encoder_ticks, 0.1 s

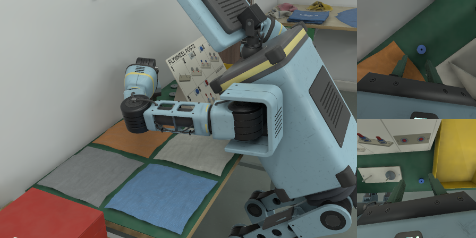R joints 23 82 43 139 110 -116 39, 294 -393 131, -1 1 -100, 20 -98 -1, 61. L joints 119 13 -79 82 -103 83 -160, 594 -21 46, 20 -22 -96, -74 -67 0, 47. Torso joints 291. Base. Camera -214 1161 721, 43 -78 -46, -88 -47 -4
2308,2979,2535,3635,3299,729,2490,61,3397,2192,1154,2983,877,2995,229,47,291,0,0,2048

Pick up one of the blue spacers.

2308,2978,2535,3635,3299,729,2490,61,3394,2175,1150,2966,870,2987,230,47,291,0,0,2048
